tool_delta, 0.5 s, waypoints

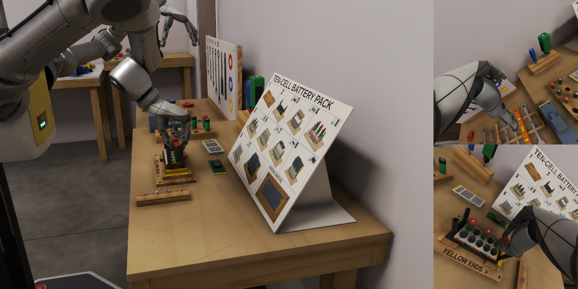R -120 358 913, 2 100 0, 98 -2 21, 4, tips 16 36 133, 17 65 135, 7 49 67, -11 46 60. L -151 122 1405, 0 100 0, -98 0 -21, 104, tips 9 10 133, 25 -112 135, 6 -113 135, -11 -113 131. Base. Camera 448, -1 36 93, 100 2 0

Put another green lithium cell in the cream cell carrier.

R500500510500500500496t502515495i502486495m500500500r500500500 L500500500500500500500 B500500500
